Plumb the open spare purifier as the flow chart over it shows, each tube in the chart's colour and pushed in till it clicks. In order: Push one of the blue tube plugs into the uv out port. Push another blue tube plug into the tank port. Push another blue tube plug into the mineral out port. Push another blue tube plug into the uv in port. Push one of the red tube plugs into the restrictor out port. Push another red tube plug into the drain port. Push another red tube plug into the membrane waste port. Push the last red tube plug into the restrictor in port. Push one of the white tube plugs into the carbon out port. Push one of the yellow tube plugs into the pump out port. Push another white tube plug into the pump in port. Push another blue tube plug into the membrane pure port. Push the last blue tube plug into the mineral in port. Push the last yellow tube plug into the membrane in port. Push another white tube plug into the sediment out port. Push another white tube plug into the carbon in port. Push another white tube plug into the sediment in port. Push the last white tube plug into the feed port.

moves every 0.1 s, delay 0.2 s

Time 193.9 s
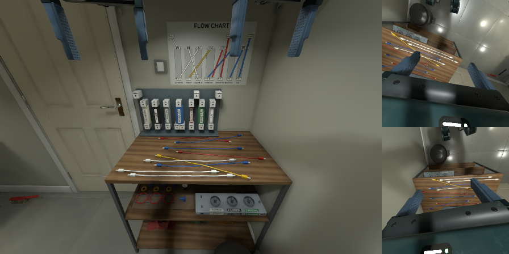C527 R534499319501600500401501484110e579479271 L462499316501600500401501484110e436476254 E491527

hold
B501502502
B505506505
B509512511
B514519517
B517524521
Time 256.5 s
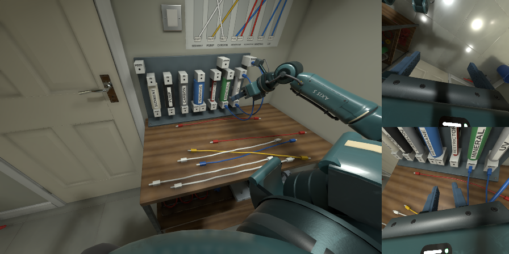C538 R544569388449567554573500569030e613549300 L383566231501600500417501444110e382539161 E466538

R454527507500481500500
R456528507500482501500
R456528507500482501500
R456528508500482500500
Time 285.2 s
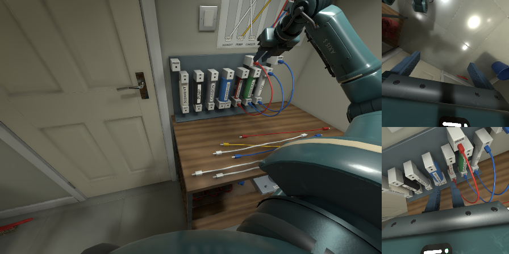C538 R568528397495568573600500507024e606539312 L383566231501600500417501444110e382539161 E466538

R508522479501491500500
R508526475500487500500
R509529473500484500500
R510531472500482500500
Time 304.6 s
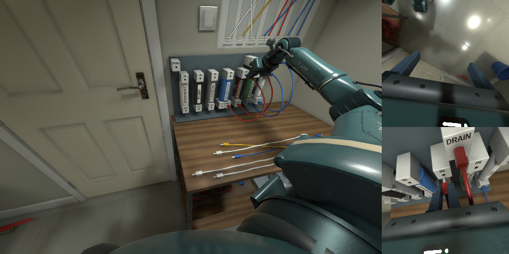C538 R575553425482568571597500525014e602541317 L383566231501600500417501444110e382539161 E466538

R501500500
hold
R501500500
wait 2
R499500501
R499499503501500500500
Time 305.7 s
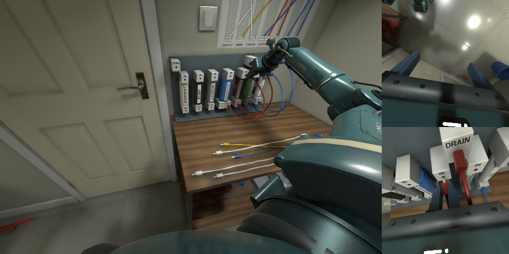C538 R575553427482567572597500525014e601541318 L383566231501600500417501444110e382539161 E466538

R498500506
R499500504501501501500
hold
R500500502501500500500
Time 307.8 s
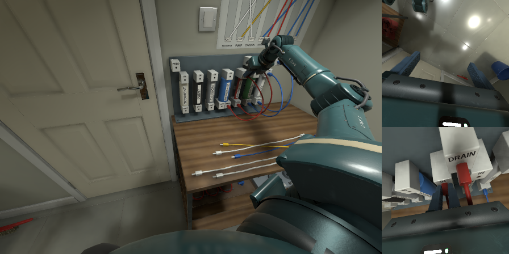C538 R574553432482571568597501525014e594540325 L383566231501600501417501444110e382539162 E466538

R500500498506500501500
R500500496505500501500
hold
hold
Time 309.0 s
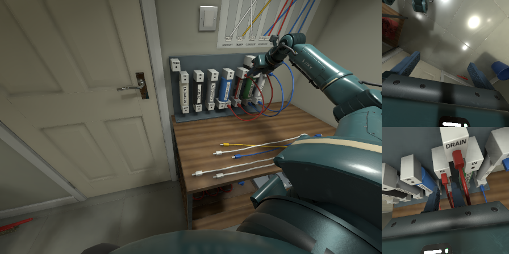C538 R577549421482567572597500524027e603540316 L383566231501600500417501444110e382539161 E466538

R509499445500496500500e525506454
R505504445500493500500e522507452
R499510448499488500500e515508453
R493516449499483500500e512511456
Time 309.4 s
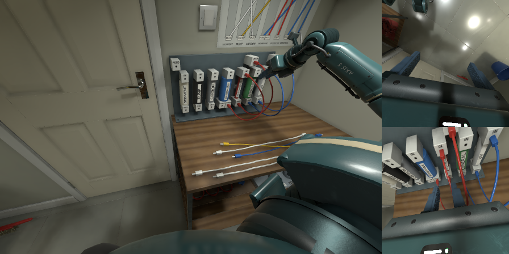C538 R581547395479567572596500529027e617542292 L383565231501600500417501444110e382539162 E466538

R488520452500480500500
R485523455500479500500
R482525457499479500500
R479527459499480500500e500516474
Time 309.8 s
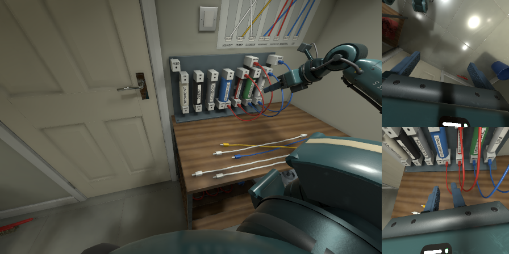C538 R578555377463567565587499550027e620546278 L383566231501600500417501444110e382539161 E466538

R477528461500480500500
R476529462500480500500
R476530464499480500500
R476531466499480500500e497513486
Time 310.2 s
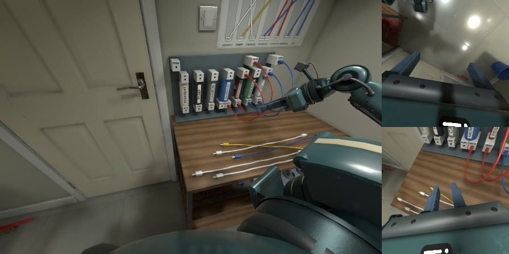C538 R567567357445567549566499575027e621554262 L383566231501600500417501444110e382539161 E466538

R475531467500480500500e497513487
R474531468500480500500e497512490
R473533469499481500500e497509496
R473535474499481500500e499507501
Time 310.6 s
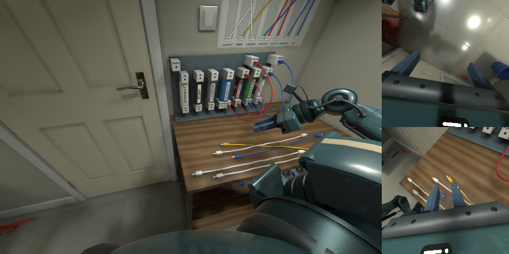C538 R557580343433567531542500591027e619559257 L383566231501600500417501444110e382539161 E466538

R475535489500481499500e501504519
R478533505500481499500
R483528520500482500500
R489522527500485500500
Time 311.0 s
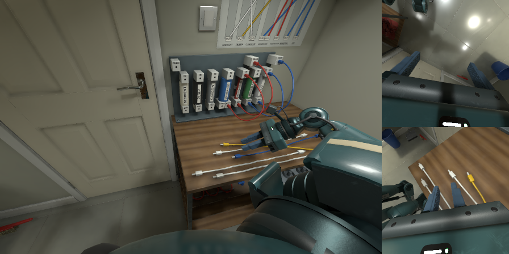C538 R547593337427567513518500598027e619561260 L383566231501600500417501444110e382539162 E466538

R491518521500491500500
R492515511500496500500
R495509503
R498503501
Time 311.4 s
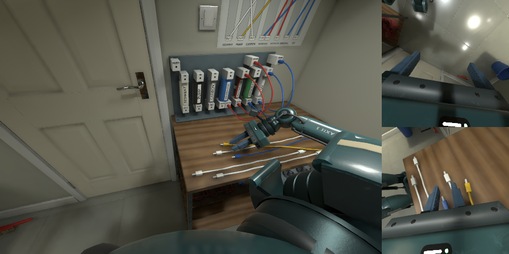C538 R542603345426567499499500600027e619559279 L383566231501600500417501444110e382539161 E466538

hold
hold
R491505500e498502505
R481511501e497501512
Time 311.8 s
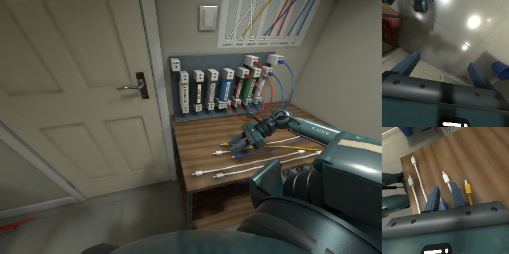C538 R541604346426567499499500600027e618558281 L383566231501600500417501444110e382539161 E466538

R477516502e497493518
R479520502e496487522
R484519501e496486520
R491514500e497491513
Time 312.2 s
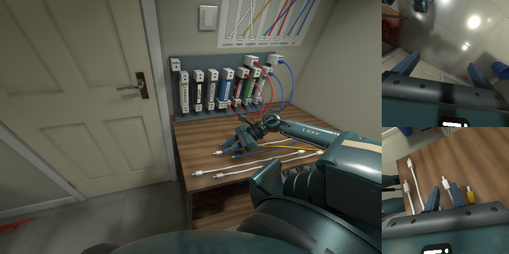C538 R532611346426567499499500600027e617556289 L383566231501600500417501444110e382539161 E466538

R497508499
hold
hold
R500500500500499500473
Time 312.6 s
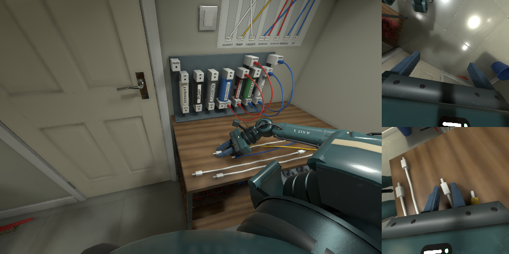C538 R530615346426567499499500600027e616553292 L383566231501600500417501444110e382539162 E466538

hold
hold
hold
hold
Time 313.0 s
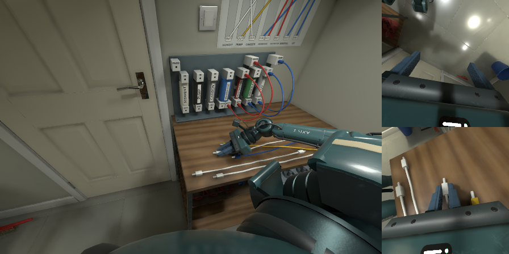C538 R530615346426567498498500600014e616553292 L383566231501600500417501444110e382539161 E466538

hold
R502490504500501500500
R504480508500502500500e502492498
R505477514500507500500e502493497
R504480521500513500500
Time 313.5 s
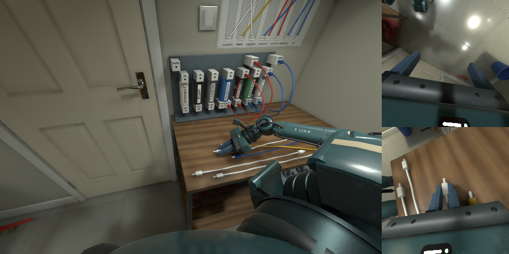C538 R530612347426567499499500600014e616553292 L383566231501600500417501444110e382539161 E466538

R504483526500517500500
R503487526500519500500
R502490527500520500500
R502491528500519500500
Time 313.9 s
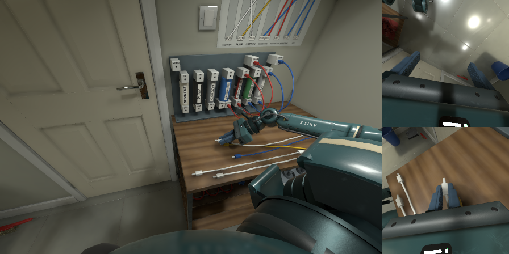C538 R532603358428567516522500597014e617550291 L383566231501600500417501444110e382539161 E466538

R502493529501519500500
R502494530501520500500
R502494529500520501500
R502495529500520501500
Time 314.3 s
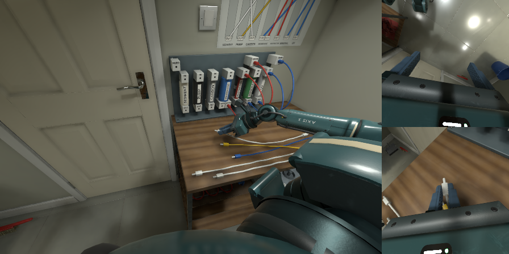C538 R533600369434567534546499589014e616548293 L383566231501600500417501444110e382539161 E466538

R502496529500520500500
R501496529500520500500
R502495530500520500500
R502496530500520500500
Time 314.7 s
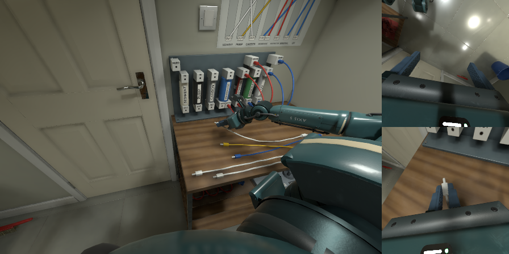C538 R534598381447567552569500572014e614545299 L383566231501600500417501444110e382539162 E466538

R502496530500520500500
R501497529500520500500
R501498530500520501500
R499499530500519501500
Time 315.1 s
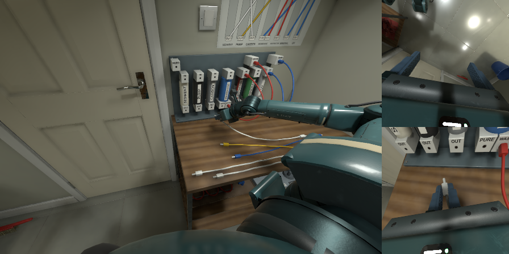C538 R534597394464567565587499550014e609544307 L383566231501600500417501444110e382539161 E466538

R497502531500514500500e478494527
R494505531500509500500e476493525 Le500499499
R495504526500505500500
R496501519
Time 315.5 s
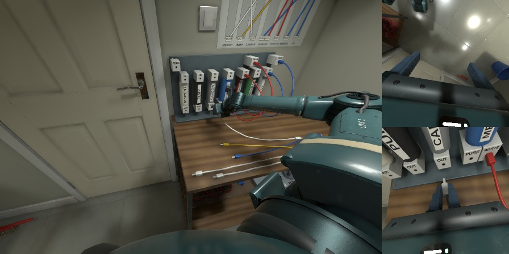C538 R533598409480567572596500527014e598542321 L383566231500600500417501444110e382539161 E466538

R498500510
hold
hold
hold
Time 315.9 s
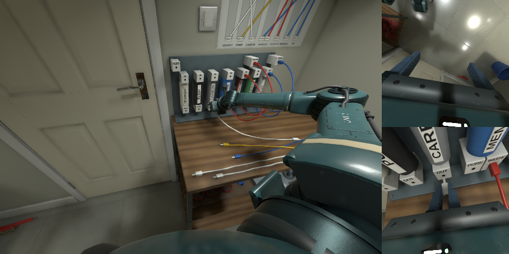C538 R532598414482567572597500525014e594542324 L383566231501600500417501444110e382539161 E466538

R499501503
R498501508501500501500
R497500510
R498500510
R498500506
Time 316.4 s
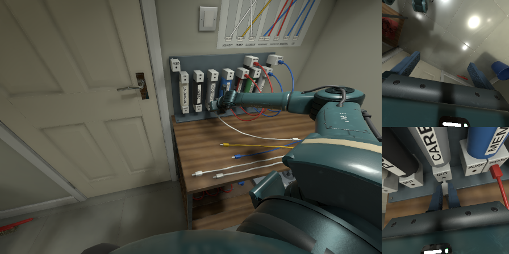C538 R531599417481566573597500525014e592542326 L383566231501600500417501444110e382539161 E466538

hold
R499500504
hold
R499500505
R498500508
R497500512502500500500
